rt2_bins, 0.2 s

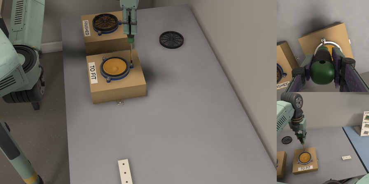R 605 -54 264, 0 0 -100, -73 -69 0, 31. Base. Camera 124 -688 873, 40 50 -77, 78 -63 0

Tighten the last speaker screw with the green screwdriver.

0 128 128 128 128 128 217 216 128 128 128
